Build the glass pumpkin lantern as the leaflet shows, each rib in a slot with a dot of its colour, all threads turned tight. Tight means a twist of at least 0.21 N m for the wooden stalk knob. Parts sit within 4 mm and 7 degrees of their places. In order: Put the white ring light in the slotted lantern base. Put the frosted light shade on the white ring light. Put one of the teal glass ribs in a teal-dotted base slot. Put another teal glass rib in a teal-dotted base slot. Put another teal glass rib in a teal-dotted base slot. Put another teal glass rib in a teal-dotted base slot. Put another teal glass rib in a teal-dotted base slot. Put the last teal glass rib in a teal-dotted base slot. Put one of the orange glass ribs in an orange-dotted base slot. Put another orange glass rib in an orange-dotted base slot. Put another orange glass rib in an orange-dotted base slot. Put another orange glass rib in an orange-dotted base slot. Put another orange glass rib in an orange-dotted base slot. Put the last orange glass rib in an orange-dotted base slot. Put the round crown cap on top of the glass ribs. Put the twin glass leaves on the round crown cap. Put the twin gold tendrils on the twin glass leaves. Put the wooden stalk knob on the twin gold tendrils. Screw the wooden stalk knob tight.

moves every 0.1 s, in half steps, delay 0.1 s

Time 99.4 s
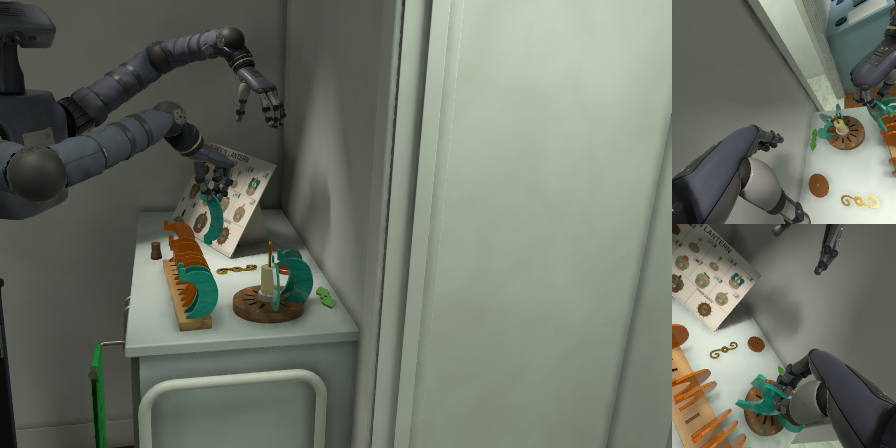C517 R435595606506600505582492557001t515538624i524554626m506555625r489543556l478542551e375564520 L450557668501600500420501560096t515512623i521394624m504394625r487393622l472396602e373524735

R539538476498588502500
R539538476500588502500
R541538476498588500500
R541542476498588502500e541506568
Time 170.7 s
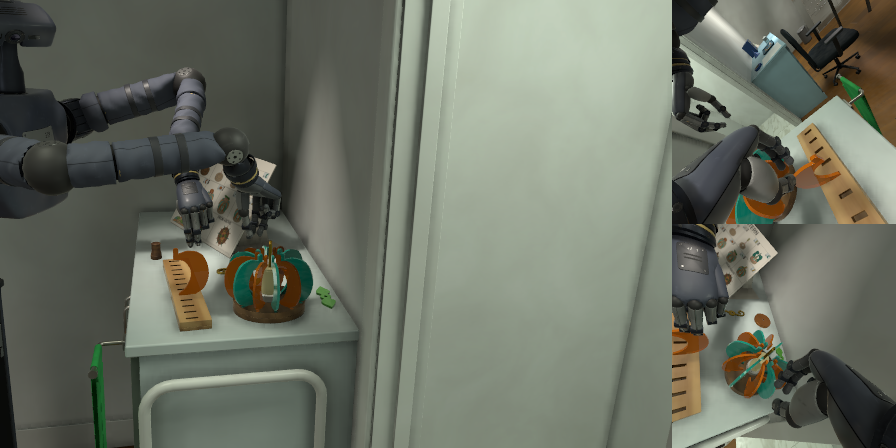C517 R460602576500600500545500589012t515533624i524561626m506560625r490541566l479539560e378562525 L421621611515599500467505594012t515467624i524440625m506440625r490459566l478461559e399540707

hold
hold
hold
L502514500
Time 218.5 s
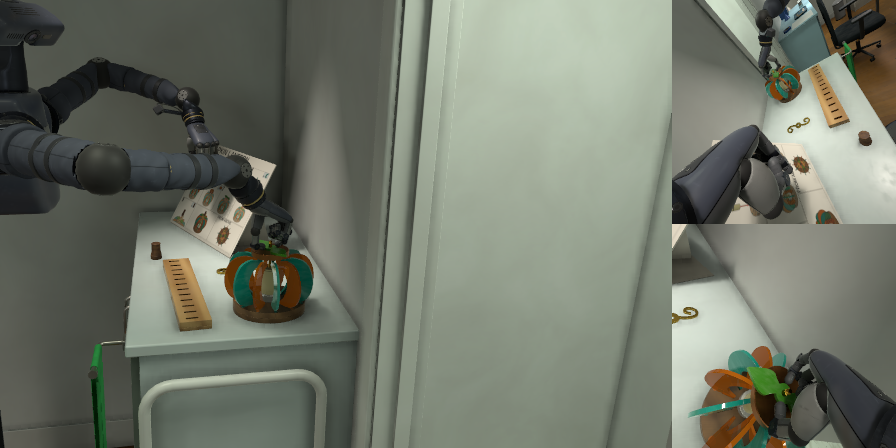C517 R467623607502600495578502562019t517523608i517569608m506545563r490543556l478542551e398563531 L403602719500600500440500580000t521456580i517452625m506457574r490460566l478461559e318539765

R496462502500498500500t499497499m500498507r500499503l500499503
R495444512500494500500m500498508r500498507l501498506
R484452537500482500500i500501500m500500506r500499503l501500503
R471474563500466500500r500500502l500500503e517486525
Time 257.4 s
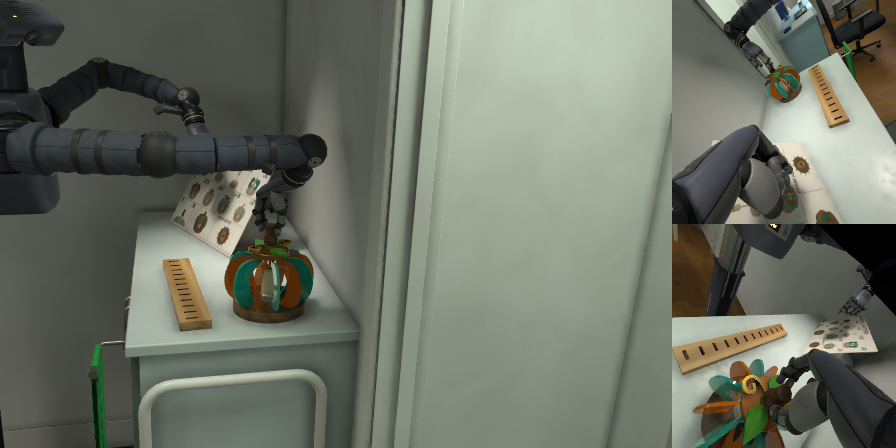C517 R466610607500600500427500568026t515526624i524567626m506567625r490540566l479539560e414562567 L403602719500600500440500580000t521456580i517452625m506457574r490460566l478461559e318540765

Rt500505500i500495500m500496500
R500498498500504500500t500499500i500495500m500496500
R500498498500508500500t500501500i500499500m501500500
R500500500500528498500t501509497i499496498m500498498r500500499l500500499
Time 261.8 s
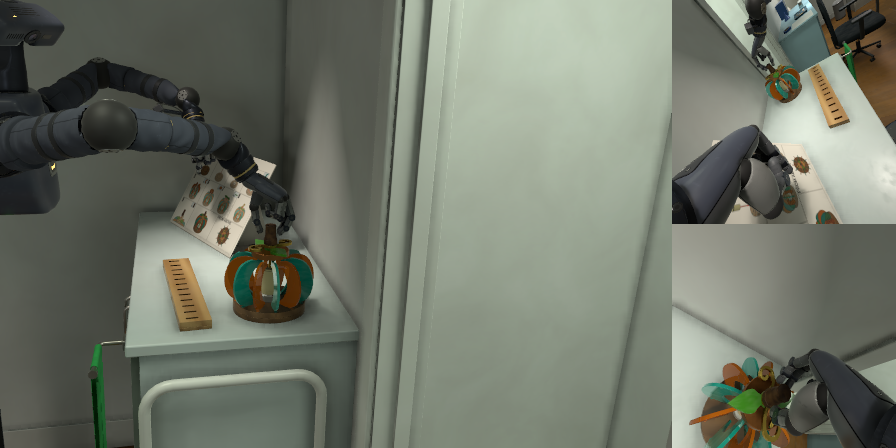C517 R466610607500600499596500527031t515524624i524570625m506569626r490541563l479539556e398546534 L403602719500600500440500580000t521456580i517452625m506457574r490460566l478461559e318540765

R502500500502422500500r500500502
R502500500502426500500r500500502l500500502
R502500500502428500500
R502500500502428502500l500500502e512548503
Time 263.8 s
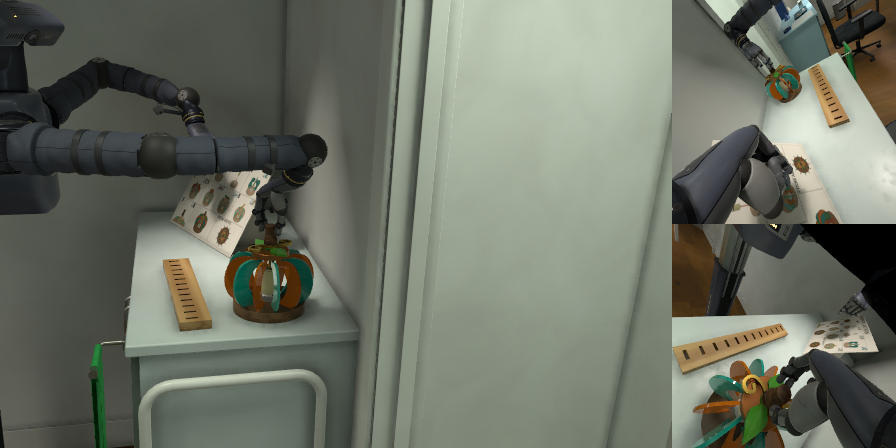C517 R466610607500600500427500568031t515524624i524570625m506570625r490540566l479539559e414563567 L403602719500600500440500580000t521456580i517452625m506457574r490460566l478461559e318540765

hold
hold
Rt500503500i500497500m500496500
Rt500504500i500495500m500495500
R500500500500502500500t500504500i500495500m500495500
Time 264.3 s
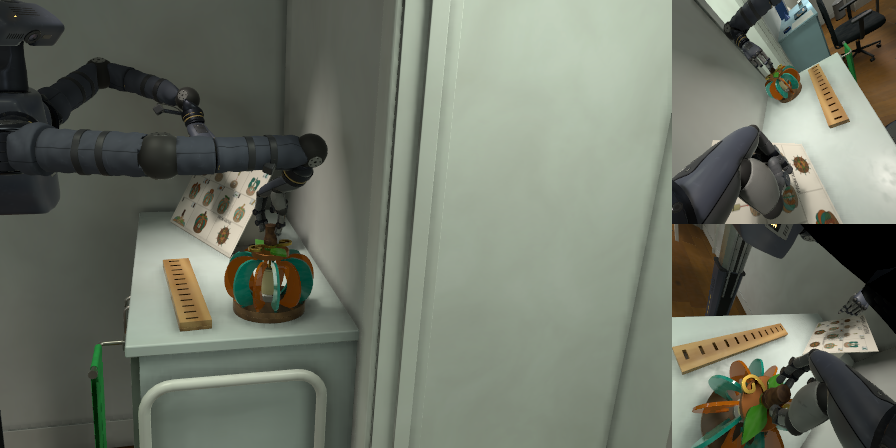C517 R466610607500600500427500568026t515526624i524567625m506567625r490540566l479539559e414563567 L403602719500600500440500580000t521456580i517452625m506457574r490460566l478461559e318540765

R500500500500504500500t500504500i500495500m500495500
R500500500500504500500t500504500i500495500m500495500
R500500500500508500500t500503499i499498499m500498499
R500500500500528500500t501511497i499495498m500496497r500500497l500500498
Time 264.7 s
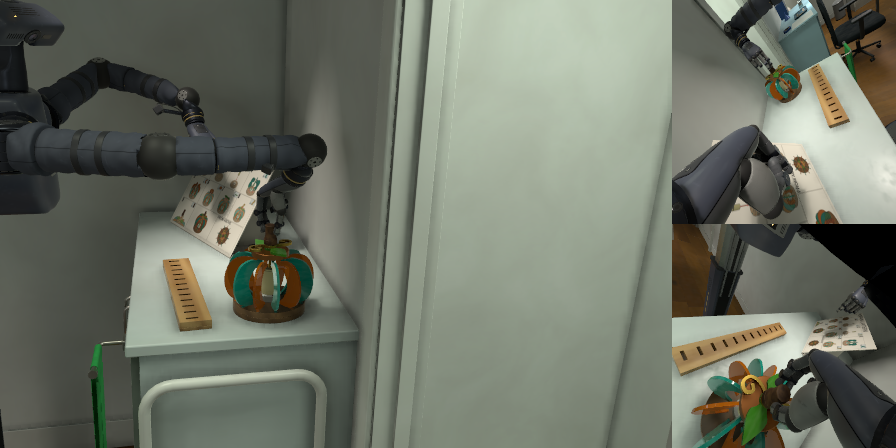C517 R466610607500600500430500571021t515527625i524564626m506563626r490540566l479539559e414563566 L403602719500600500440500580000t521456580i517452625m506457574r490460566l478461559e318540765

R500500498500554500500t502518494i498492497m500493496e482500425
R500500498500578498500t503519494i499491497m500493497r500500497l501500497
R500498498500594498500t503519494i498490497m500492497r500500497e455492390
R500498498502602500500r500500497l501501498
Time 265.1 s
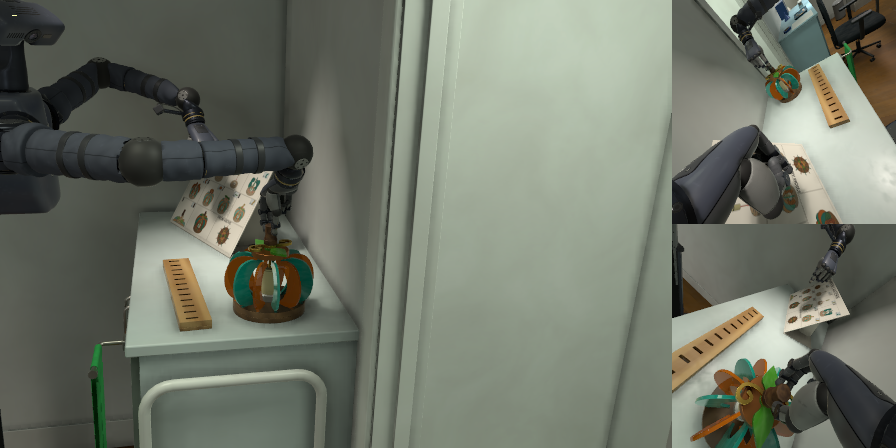C517 R467610607500600498477502597018t514530624i524564625m506562624r490540563l479539556e408563546 L403602719500600500440500580000t521456580i517452625m506457574r490460566l478461559e318540765

R500498500502602500500r500500497l500500498
R500498500502594498500r500500497l500500498e457468436
R500498500502586498500
R500498502502580498500t504518494r500501497l500501498
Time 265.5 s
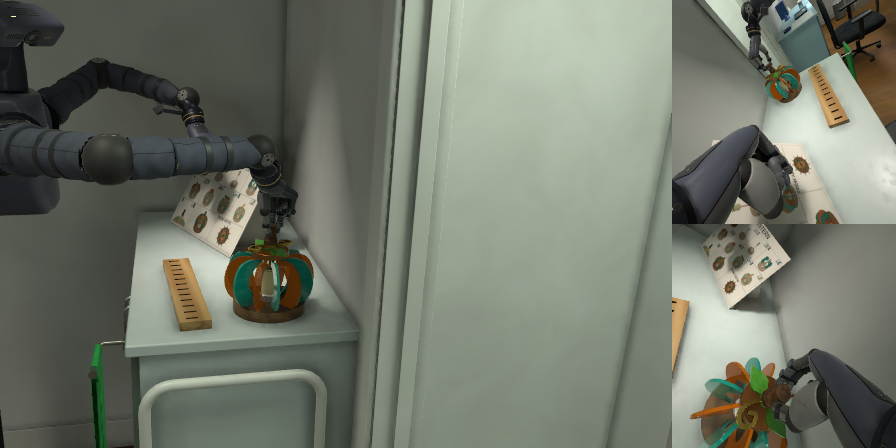C517 R467610607500600499548501588018t514529624i524564625m506562624r490540559l479539554e399557532 L403602719500600500440500580000t521456580i517452625m506457574r490460566l478461559e317540765

R500498502502576500500
R500498502500574500500
R500498502500576500500r499501499l500501499e503466512
R500498502500576500500
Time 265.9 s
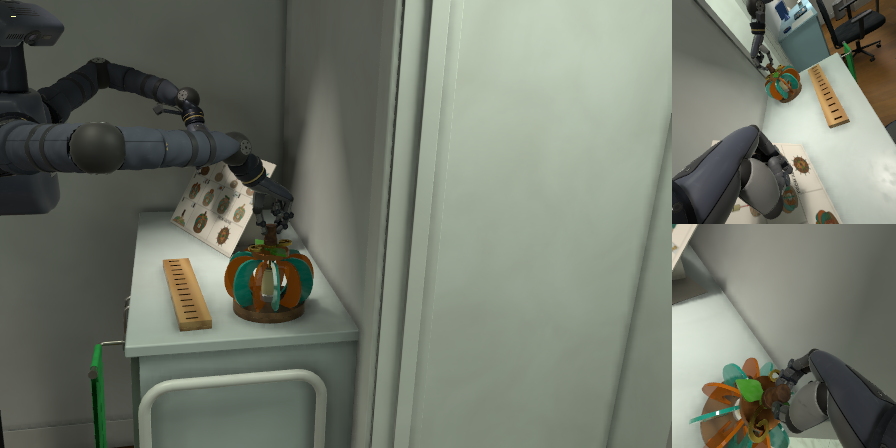C517 R466610607500600500588500548018t514529624i523563625m506562624r490541557l479541552e397551531 L403602719500600500440500580000t521456580i517452625m506457574r490460566l478461559e318540765

R500498502500578500500
R500500502500588500500r500501499l500501499e528474551
R500500502498600500500
R502498504498604500500
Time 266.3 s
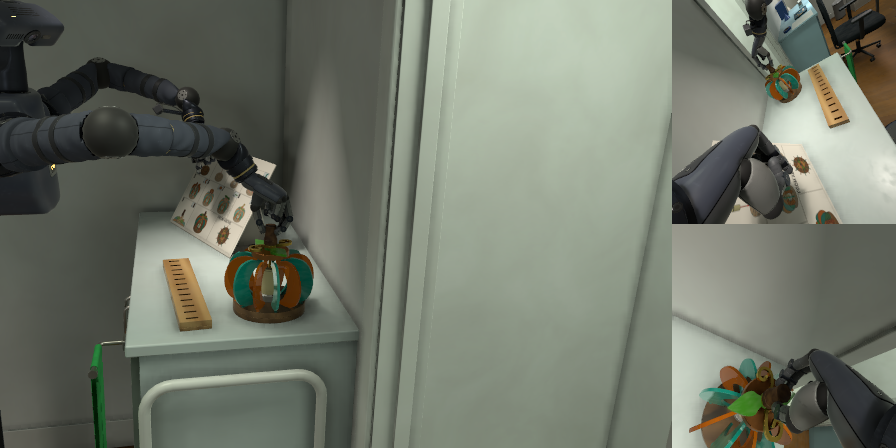C517 R466610607500600501599500484018t514529624i523563625m506562624r490542556l478542551e403546541 L403602719500600500440500580000t521456580i517452625m506457574r490460566l478461559e318540765

R502498504498606502500e541488592
R502500502498606502500t506519494r500501500
R502500502498604500500
R502498502498604500500e526512591
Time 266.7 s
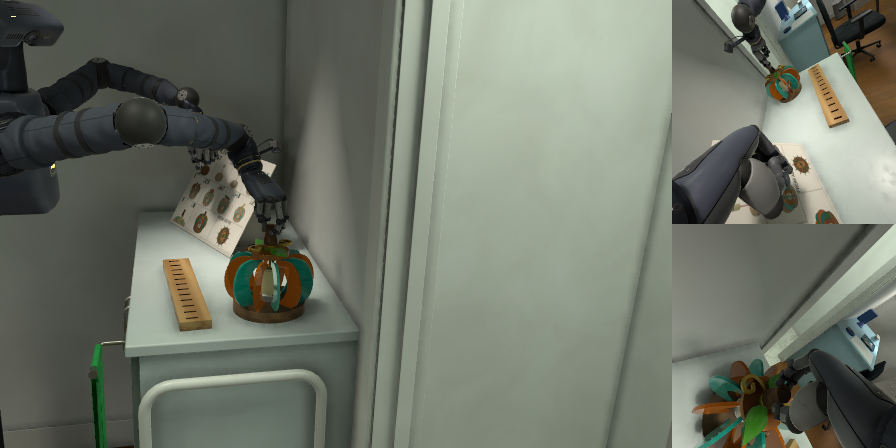C517 R466610607501600500558500418018t513529624i523563625m506562624r490543556l478542551e410546560 L403602719500600500440500580000t521456580i517452625m506457574r490460566l478461559e318540765

R502500502500604502500
R502500502500588502500e514506577
R502498502500566502500
R502498502500538502500
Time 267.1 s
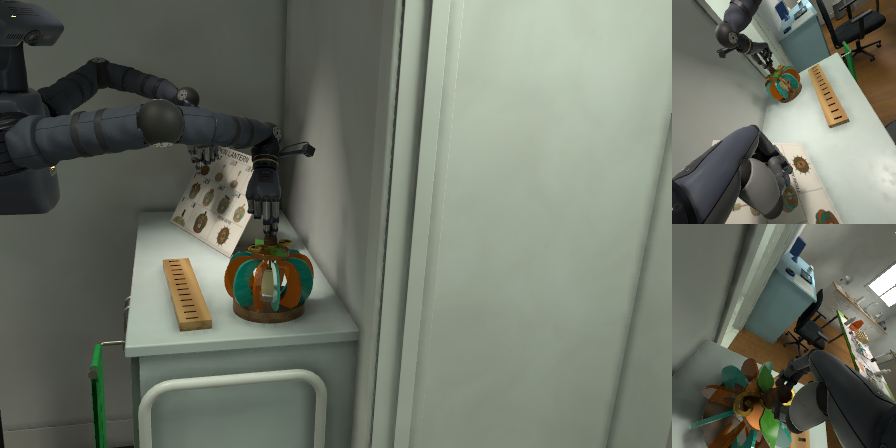C517 R466610607501600500496500400018t513529624i523563625m506562625r490543556l478542551e414548575 L403602719500600500440500580000t521456580i517452625m506457574r490460566l478461559e318540765

R502500502500514502500
hold
hold
Rt504511498i499495499m500496499
R502498502500494502500t500501500i500499500m500499500
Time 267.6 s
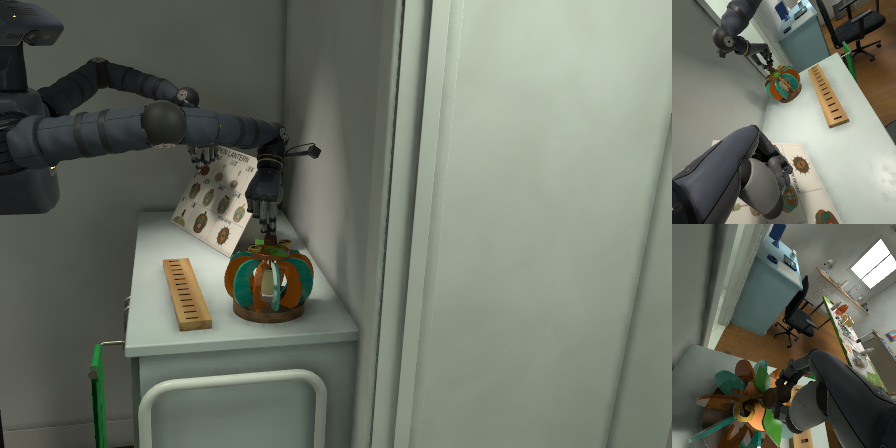C517 R466610607501600500490500400018t513529624i523563625m506562625r490543556l478542551e414549576 L403602719500600500440500580000t521456580i517452625m506457574r490460566l478461559e317540765

R502498500500472502500t500499500i500501500m500501500e495484484
R502500500500446502500t500497500i500502500m500502500
R502500500500422502500t500497499i500504499m500503499
R500500500500404502500t500497500i500504500m500503500e480474427
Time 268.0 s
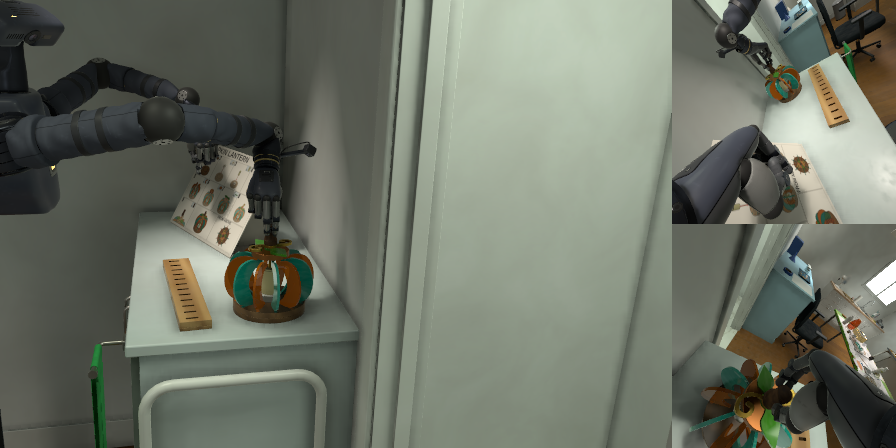C517 R467610607500600499520499402024t513526624i523565625m506565625r490543556l478542551e412545569 L403602719500600500440500580000t521456580i517452625m506457574r490460566l478461559e318540765

R496500500500398502500t500498500m500502500
R496500500500396500500t501499500m500503500r500499502l500499501
R498500500502396500500t501500500i500501500r500500504l501498505e467502407
R500500498502398502500t501500500m500502500r500499504l500499503
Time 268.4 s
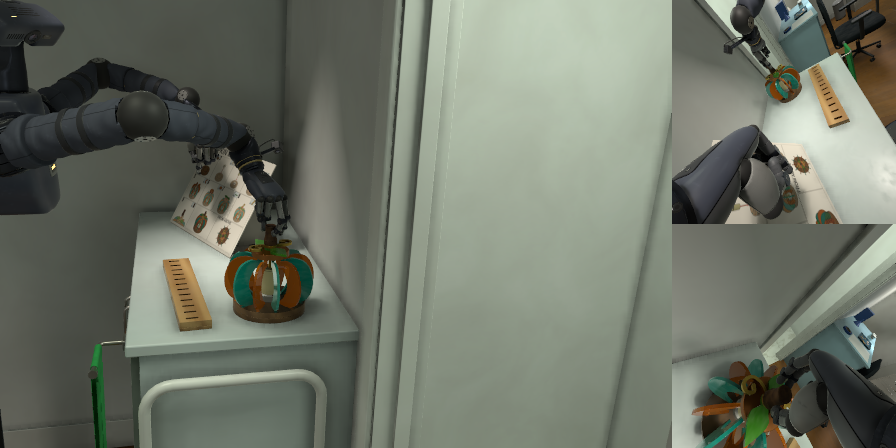C517 R467610607500600499584499445029t513524624i523568625m506568625r490542557l478541552e406543550 L403602719500600500440500580000t521456580i517452625m506457574r490460566l478461559e317540765

R500500498500398502500t501500501i500501500r500497504l501499505e462514418
R500500498500398500500r500497504l501499504
R500498498502408500500r500499505
R500500498502420500500l500500502e478516463
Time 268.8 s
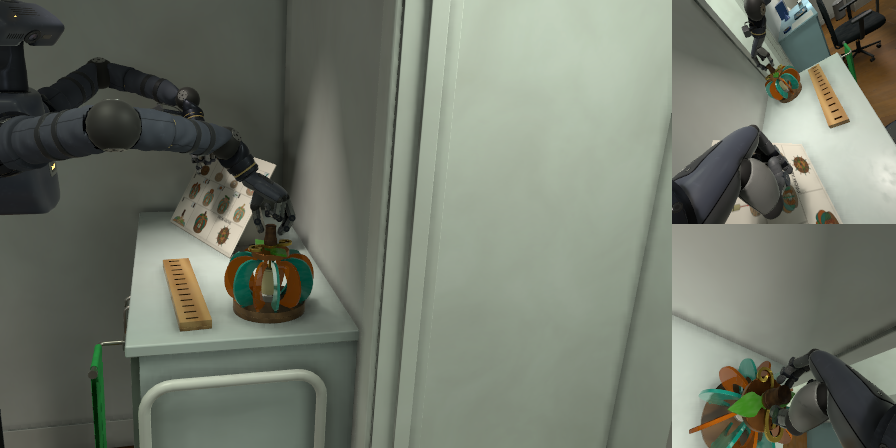C517 R466610607500600499598500520030t514524625i523569625m506570625r490540563l479539558e399547534 L403602719500600500440500580000t521456580i517452625m506457574r490460566l478461559e318540765

R502500500502424500500l500500502
R502500500502428500500
R502500500502430502500
R502500498500426502500e512550503
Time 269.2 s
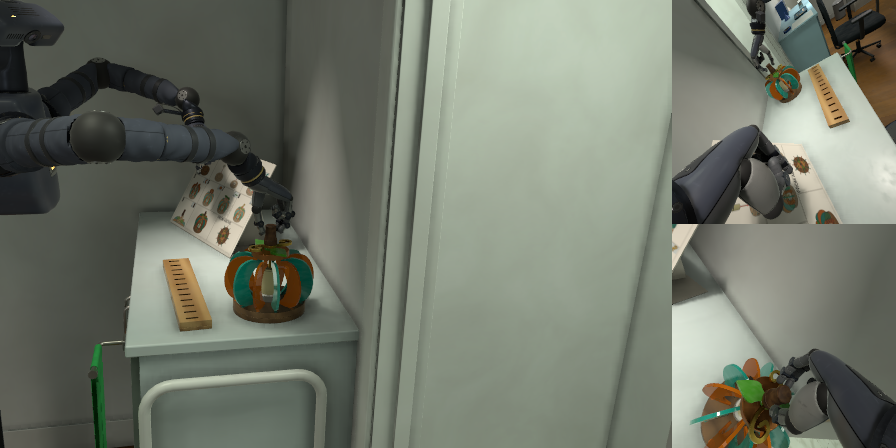C517 R466610607500600499571500570030t515524625i523569625m506570625r490540566l479539560e397552531 L403602719500600500440500580000t521456580i517452625m506457574r490460566l478461559e317540765

R502500498500422500500
R502502498500418500500
R502500500500408500500
R500500502500400500500
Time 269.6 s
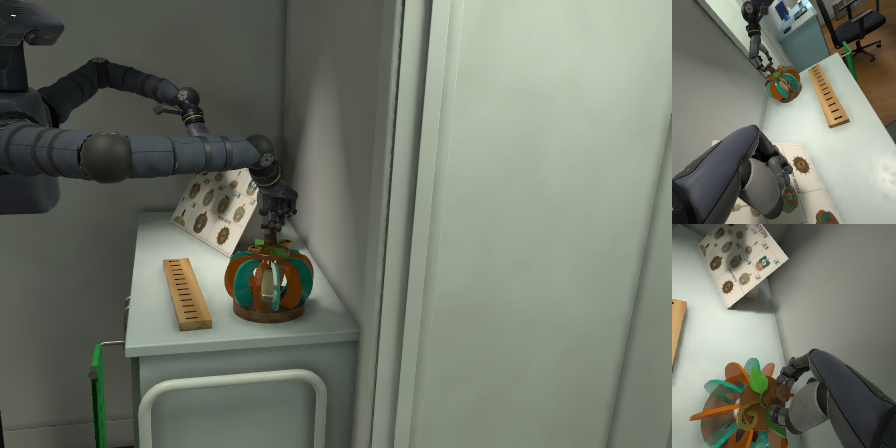C517 R467610607500600499518501598030t515524625i523569625m506570625r490540566l479539560e403561538 L403602719500600500440500580000t521456580i517452625m506457574r490460566l478461559e318539765

R500500502500396500500e549508598
R500502502498396500500
R500498502498412500500
R498500500498434500500
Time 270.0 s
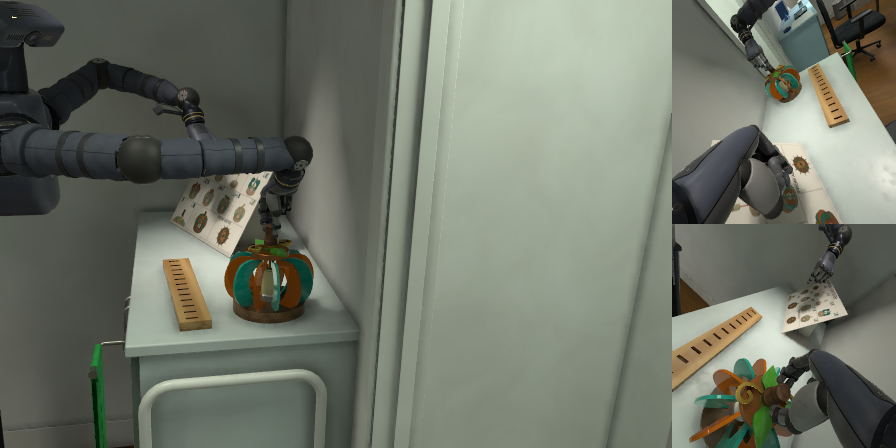C517 R467610607500600501444500583030t515524625i523569625m506570625r490540566l479539560e413563560 L403602719500600500440500580000t521456580i517452625m506457574r490460566l478461559e317540765

R498498498498462500500
hold
hold
hold
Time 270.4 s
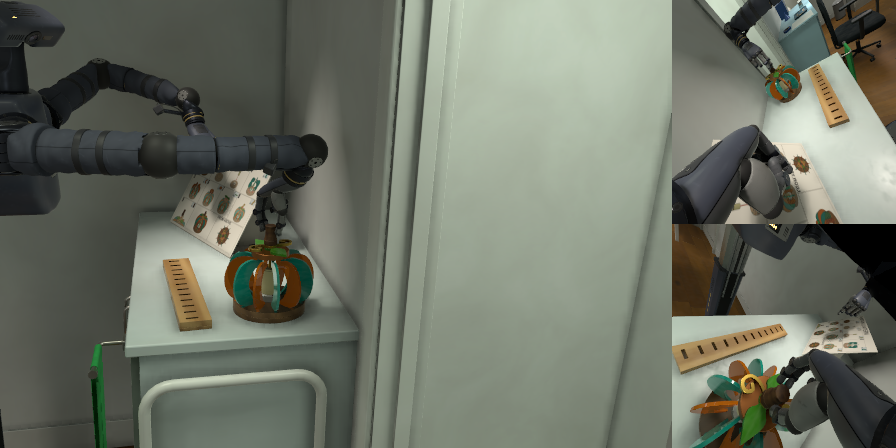C517 R466610607500600501427499568030t515524625i523569625m506570625r490540566l479539560e414563568 L403602719500600500440500580000t521456580i517452625m506457574r490460566l478461559e317540765

hold
hold
Rt500506500i500495500m500496500
R500500500500502500500
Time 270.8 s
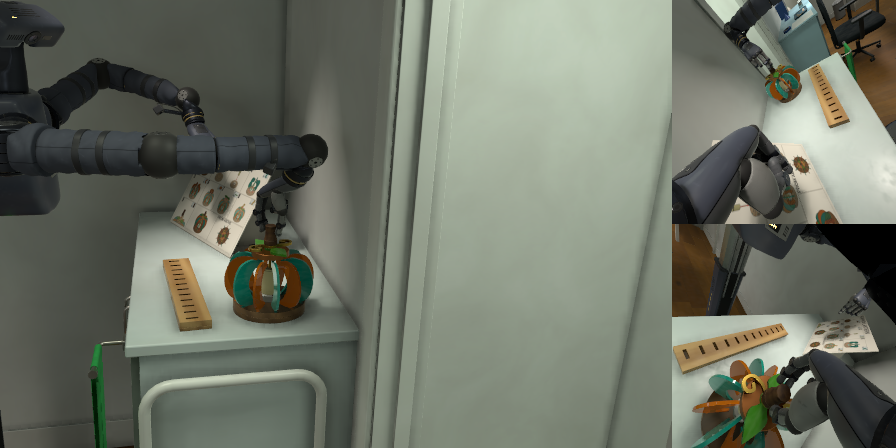C517 R467610607500600500427500568030t515524625i523569625m506570625r490540566l479539560e414563568 L403602719500600500440500580000t521456580i517452625m506457574r490460566l478461559e317540765

Rt500506500i500495500m500496500
R500500498500502500500t500500499i500495500m500496500
R500500500500504500500i501500500m500496501
R500500500500508500500t501503499i500498499m500501500
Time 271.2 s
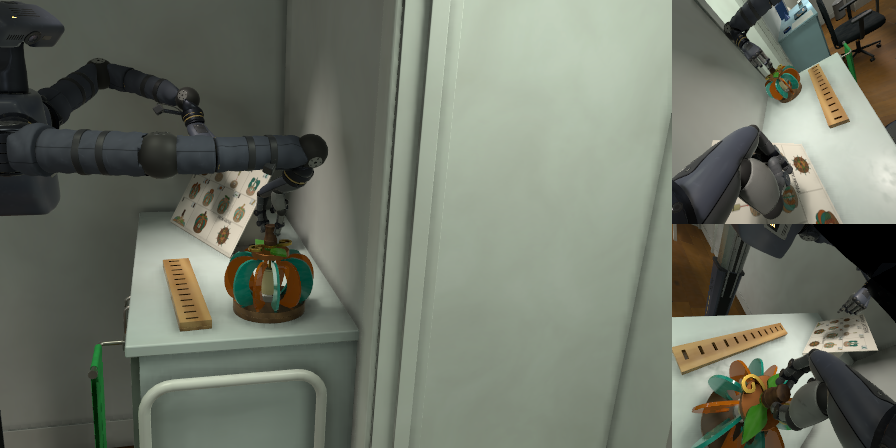C517 R467610607500600500428500569022t514528624i524565626m506564625r490540566l479539560e414563567 L403602719500600500440500580000t521456580i517452625m506457574r490460566l478461559e317540765

R500500500500528500500t501512498i499496499m500498499r500500499l500500499
R500500498500554498500t502518496i498492498m500495497r500500497l500500497e482494421
R500500498500578498500t502519494i498491497m500493497l501500497
R498500498500596500500t503515496m500495498r500500497
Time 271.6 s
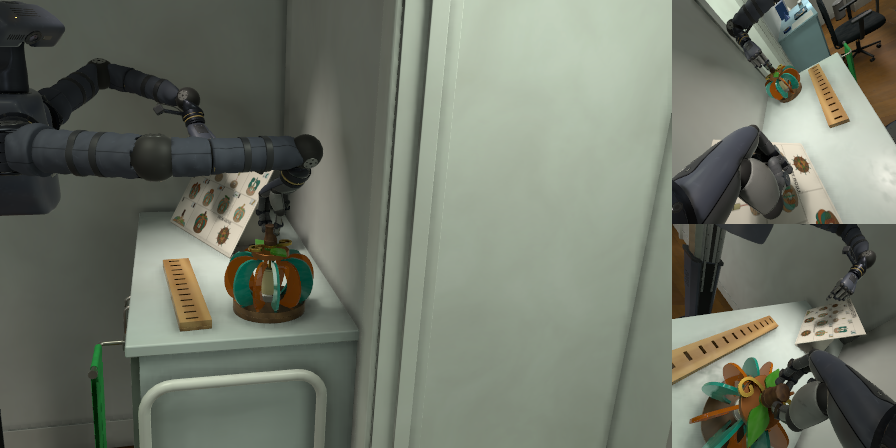C517 R467610607500600499452501587018t513531624i524565626m506563625r490540564l478539558e410562552 L403602719500600500440500580000t521456580i517452625m506457574r490460566l478461559e318540765

R498500500502602500500t504516495i499489497m500495498r500500497l501501498e451488398
R498500500502602498500t505518495m500493498l501500498
R498498502502592498500t505519494i498488497m500493497r500500497l500500498e457472436
R498500502502582498500l500500498
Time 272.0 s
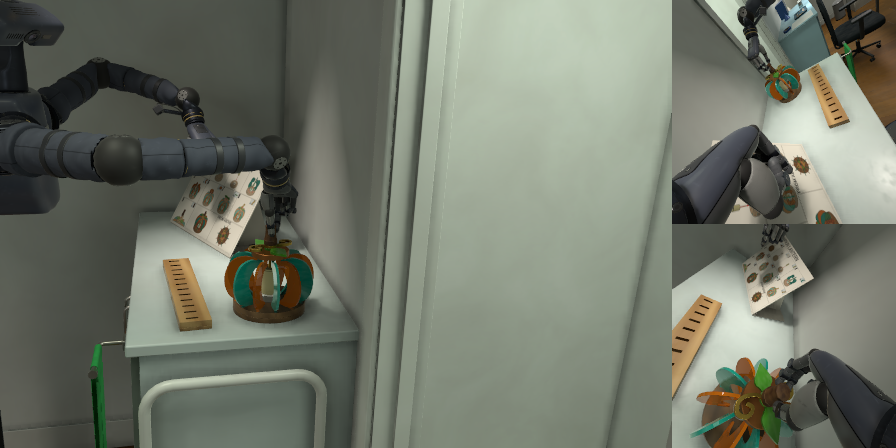C517 R467610607500600499525501597018t513531624i525565626m506563625r490540561l479540555e400558534 L403602719500600500440500580000t521456580i517452625m506457574r490460566l478461559e318540765

R498500502502578500500t506519494r500501497l500500498e477466475
R498500504500574500500
R500500504500572498500r500501498l500501498
R500500504500574498500e502488506
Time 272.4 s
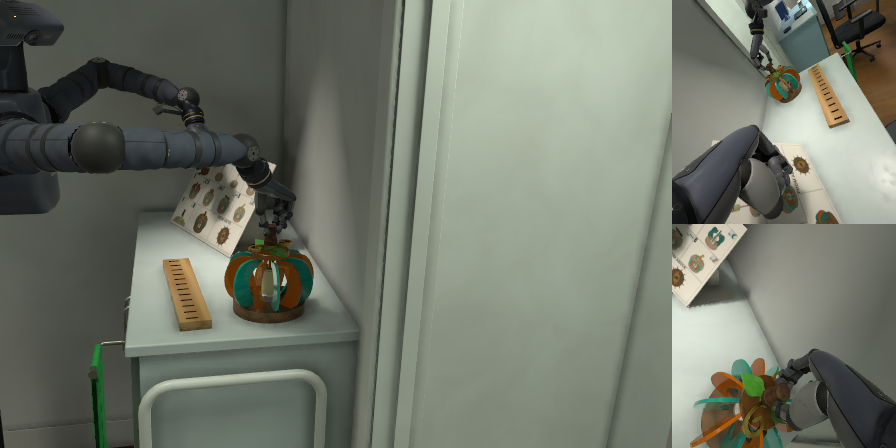C517 R466610606500600500574501567017t513531624i524564626m506563624r490541558l479540553e397551530 L403602719500600500440500580000t521456580i517452625m506457574r490460566l478461559e318540765

R500500504500578500500
R500500504498582500500t507520493r499501499l500501499
R502500504498590500500
R502500506498600498500
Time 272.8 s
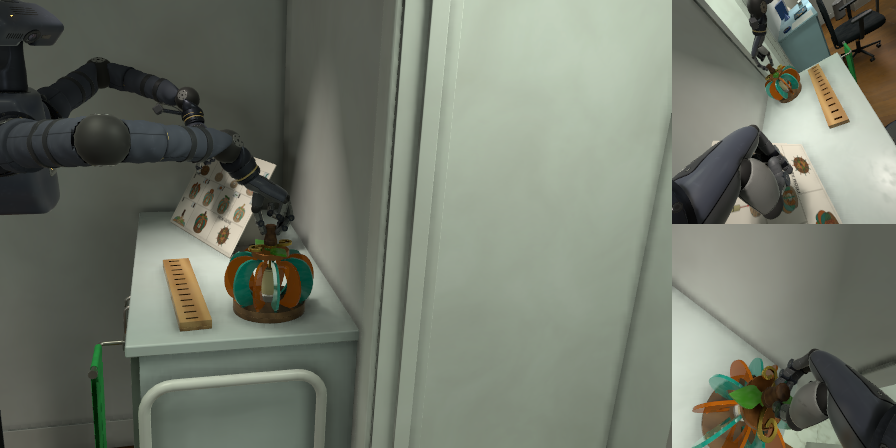C517 R466610606499600500599501512017t513531624i524564626m506563624r490542556l478541551e401549536 L403602719500600500440500580000t521456580i517452625m506457574r490460566l478461559e318540765

R502500506498604498500e542480584
R504500504498604500500
R506500504498604500500
R506500504496606500500e533502597
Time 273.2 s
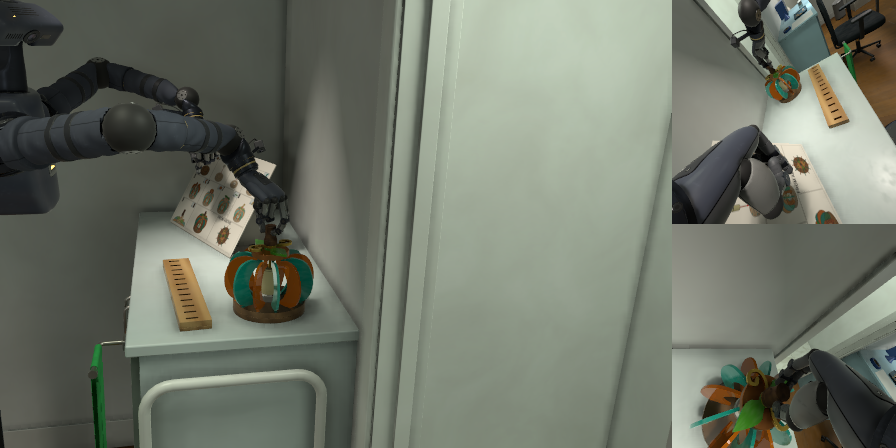C517 R466610607500600501579501439018t513531624i524564626m506562624r490542556l478542551e409547554 L403602719500600500440500580000t521456580i517452625m506457574r490460566l478461559e318540765

R506500502498606500500t508520494i498489496r500501499
R506500502498602500500e520508591
R506500502498586500500e512496582
R506500500498566500500
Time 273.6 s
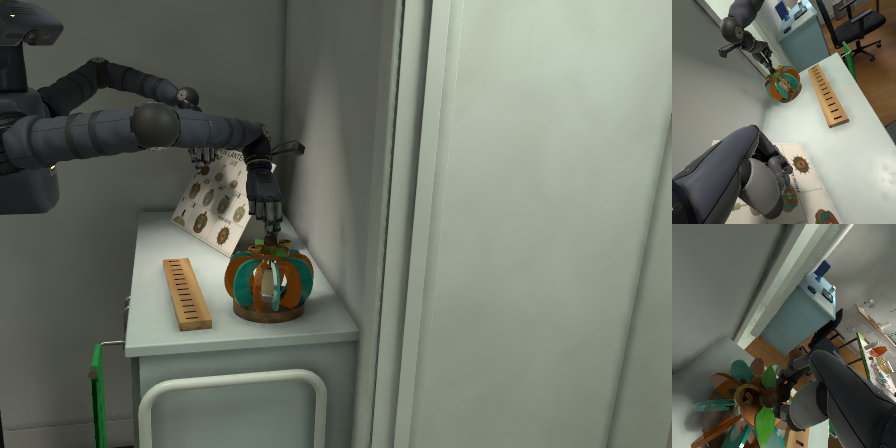C517 R466610607500600500514500401018t513531624i524564625m506562624r490543556l478542551e413548572 L403602719500600500440500580000t521456580i517452625m506457574r490460566l478461559e317540765

R504500500498538500500
R504500498
R504500498500502500500
hold
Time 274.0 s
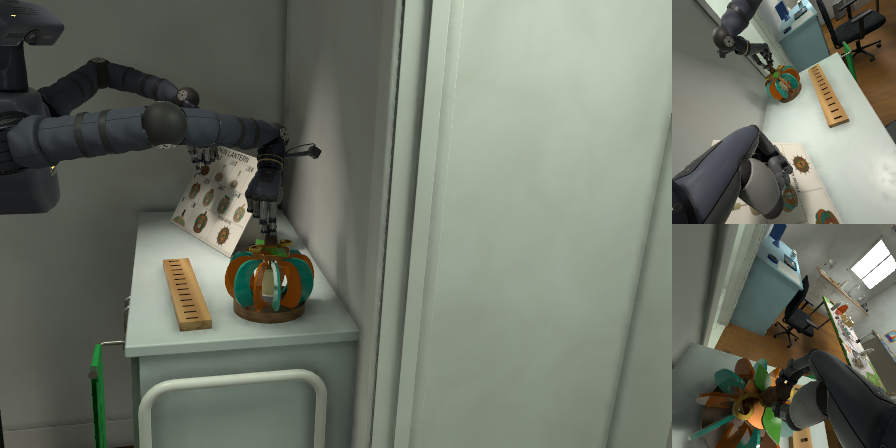C517 R466610607500600500490500400018t514531624i524565625m506563624r490543556l478542551e414549576 L403602719500600500440500580000t521456580i517452625m506457574r490460566l478461559e318539765

Rt507516495i498490497m499495498
Rt502506498i499496499m500498499
R504500498498494500500t500499500i500501500m500501500
R504500498498474500500t500498500i500502500m501502500e495484488
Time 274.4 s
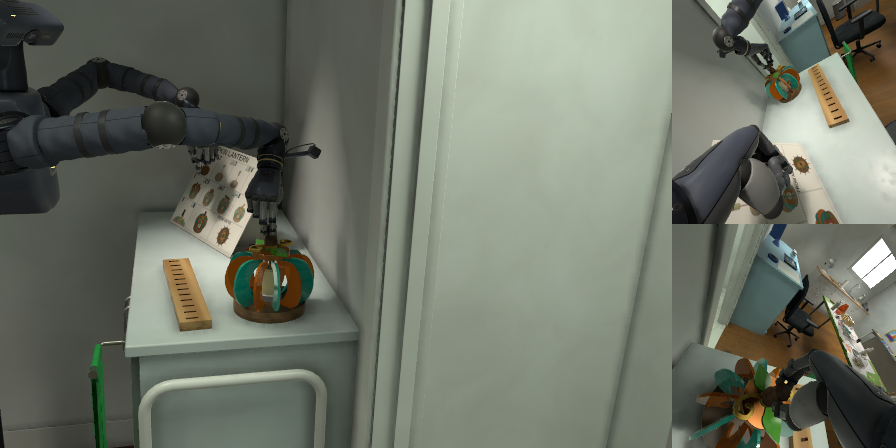C517 R466610607500600500491500400019t513530624i524565626m506563624r490543556l478542551e414549576 L403602719500600500440500580000t521456580i517452625m506457574r490460566l478461559e318539765

R504500498500450500500t500497500i500503500m500503500
R502502498500424500500t500497500i500504500m500504500
R500502498500406500500t501492500i500506500m500508500r500498503l500499501
R500502498500398500500r500498506l501498505e478482421
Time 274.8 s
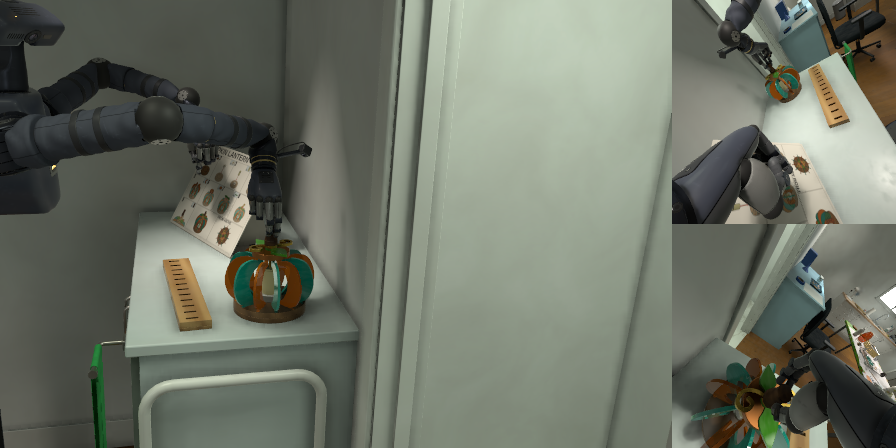C517 R467611607500600500536500407027t513526624i524569626m506567624r490543556l478542551e411545564 L403602719500600500440500580000t521456580i517452625m506457574r490460566l478461559e318540765

R500502500500396500500t501496500m500504501r500499504l500499504
R498502500500396500500t501499500r500501505l500499503e468496413
R498502500500398500500r500500505l500500502
R500504500500398500500r500499505
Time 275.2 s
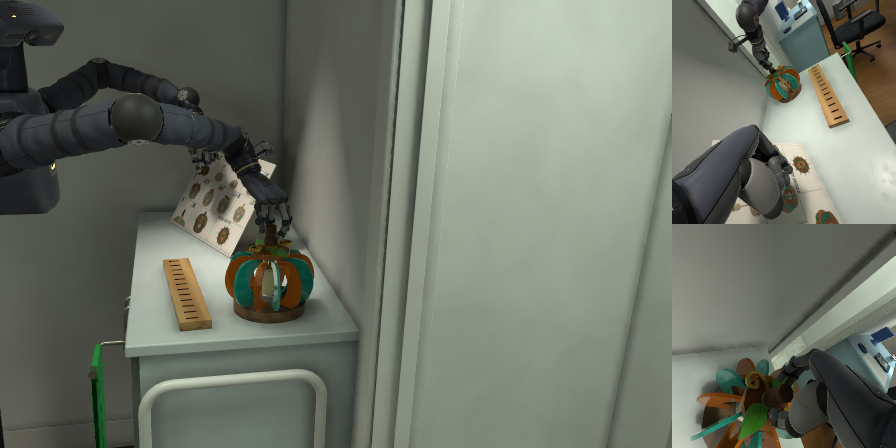C517 R467612607500600499592500461037t514521624i524573626m506573625r490541562l478540556e404544546 L403602719500600500440500580000t521456580i517452625m506457574r490460566l478461559e317540765

R502504498500398500500l501500502e462518426
R502502498502408500500
R502500498502418500500l500500502
R502502498502424500500
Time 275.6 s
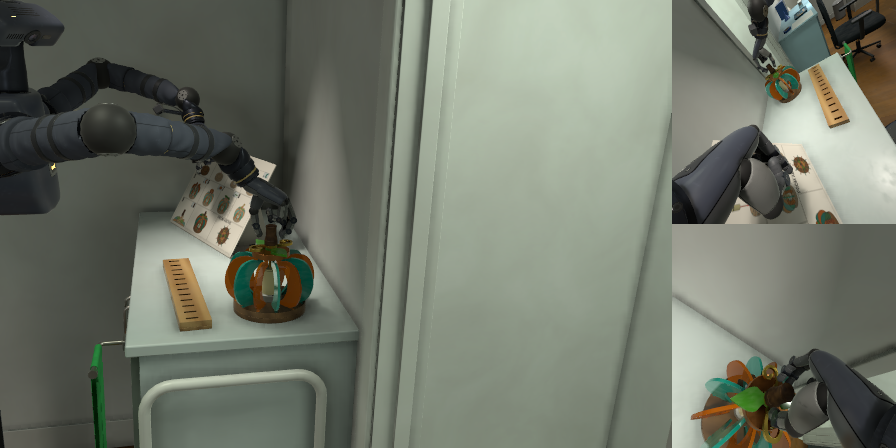C517 R466612607500600499594500533037t515521624i524573626m506573625r490540566l479540558e398548533 L403602719500600500440500580000t521456580i517452625m506457574r490460566l478461559e317540765

R502502500502428502500
R502502500500430502500
R504504500500430500500l501499501e508542502
R502504498500424500500e517560511
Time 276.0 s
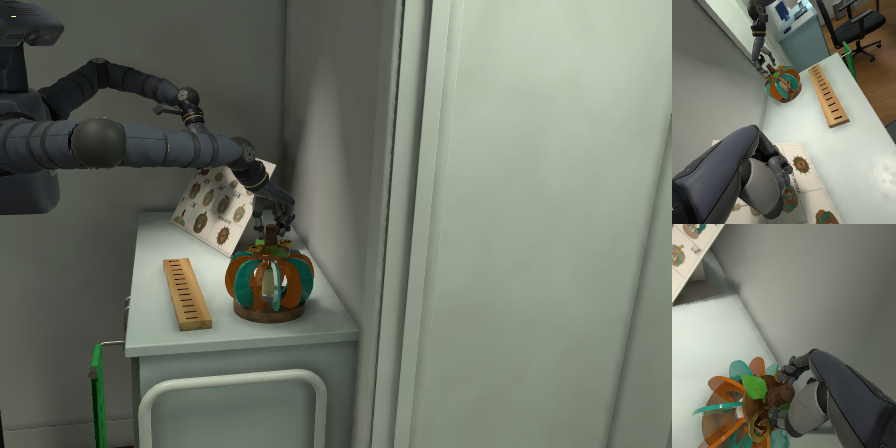C517 R467613607500600499563501578037t515521624i524573626m506573625r490540566l478540559e398555531 L403602719500600500440500580000t521456580i517452625m506457574r490460566l478461559e317540765

R500504498500418500500
R500504500500410500500
R502504502500402500500
R500504502500398500500
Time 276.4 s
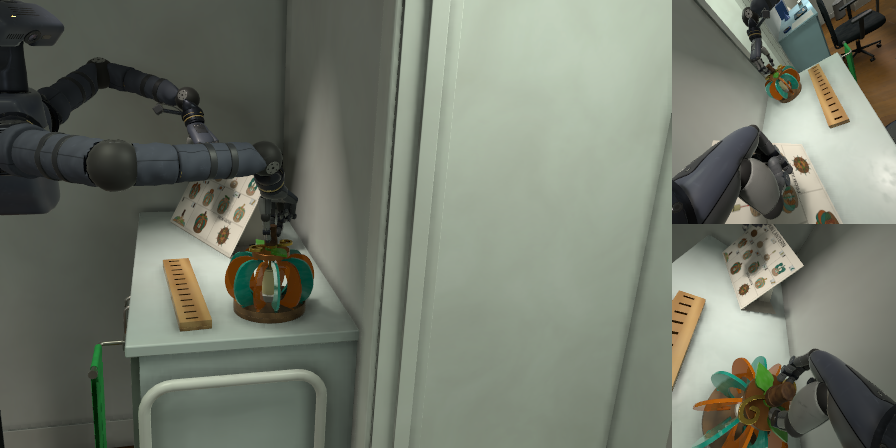C517 R467613607500600499503501600037t515521624i524573626m506573625r490540566l479539560e406564542 L403602719500600500440500580000t521456580i517452625m506457574r490460566l478461559e317540765

R500504502498396500500
R500504500498408500500
R498502500498428500500e529494599
R498500500498458500500
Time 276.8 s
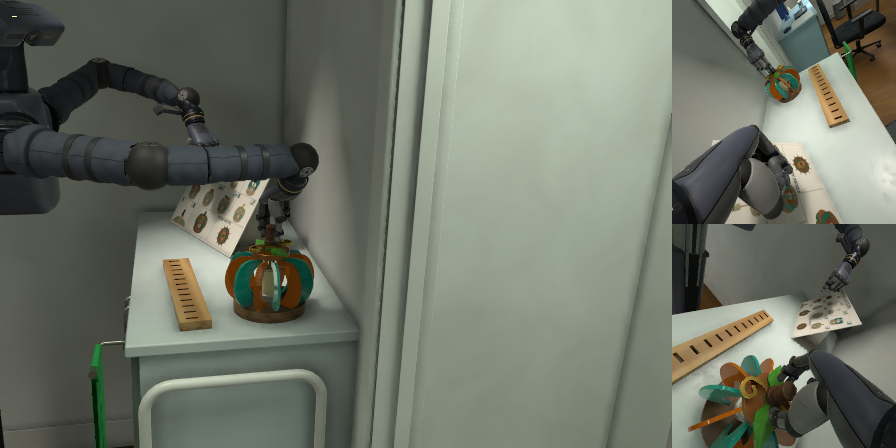C517 R467614607500600501436499577037t515521624i524573626m506573625r490540566l479539560e414566564 L403602719500600500440500580000t521456580i517452625m506457574r490460566l478461559e318539765

R500498498496484500500
hold
hold
hold
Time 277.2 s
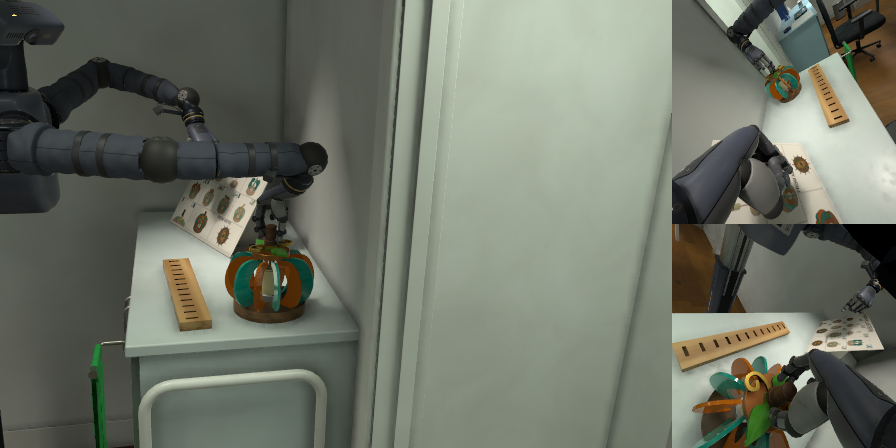C517 R467614607500600500427500568037t515521624i524573626m506573625r490540566l479539560e415565568 L403602719500600500440500580000t521456580i517452625m506457574r490460566l478461559e318539765

hold
Rt500506500i500494500m500494500
R500500500500502500500
Rt501511498i500494499m500495498r500500499l500500499
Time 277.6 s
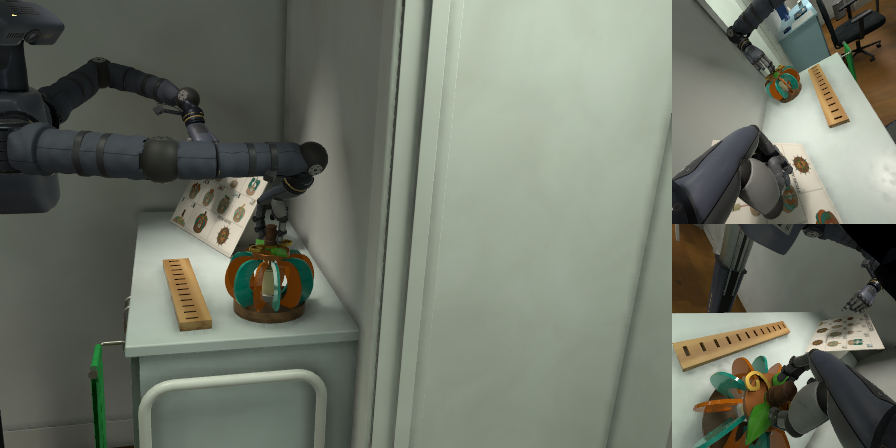C517 R467614607500600499427500568031t515523624i524570626m506570626r490540566l479539560e415565568 L403602719500600500440500580000t521456580i517452625m506457574r490460566l478461559e318539765

R500500500500502500500t500502500i500497500m500497500r500501500l500501500
R500500500500502500500t500498500i500495500m500496500l500501500
R498498500500504500500i500501500
Rt501507499i499496499m500497499
